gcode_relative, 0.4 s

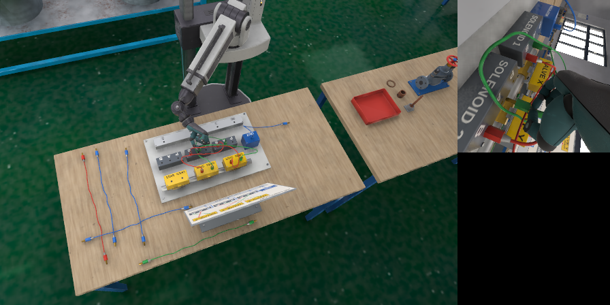R 562 -342 912, 86 -30 -42, 34 94 2, 0, tips 17 38 105, 20 54 102, 7 33 72, -8 30 65, -17 31 58. Base. Camera 1194 -564 2276, -38 23 -90, 36 93 9

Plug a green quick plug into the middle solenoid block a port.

G91 G1 X1.0 Y-5.7 Z-2.8 A0.0 B0.0 C0.0 S0.1
